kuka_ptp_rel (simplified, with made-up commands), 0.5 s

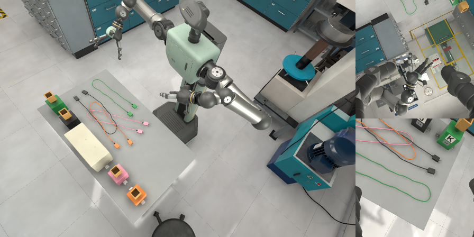R joints 14 91 30 144 -81 9 -166, 442 -318 347, 66 20 -73, 59 -74 33, 126, tips 0 -76 145, 23 103 129, 0 74 147, -23 103 129. L joints 84 92 -43 139 -48 42 -21, 372 174 423, 26 -81 -53, 88 -4 47, 54, tips 0 42 145, 23 -101 130, 0 -31 147, -23 -101 130. Torso joints 743. Base. Camera 779 556 1220, -39 -27 -88, -75 64 14

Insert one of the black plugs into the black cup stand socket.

L: PTP_REL {A1 -1.04, A2 0.38, A3 0.86, A4 -0.11, A5 0.42, A6 0.20, A7 40.15}
L: GRIP(41.7)
L: SET_thumb({thumb_x 0.0, thumb_y -4.9, thumb_z 0.0})
L: SET_index({index_x 0.0, index_y 1.4, index_z 0.8})
L: SET_middle({middle_x 0.0, middle_y 0.7, middle_z 0.0})
L: SET_ring({ring_x 0.0, ring_y 1.4, ring_z 0.8})
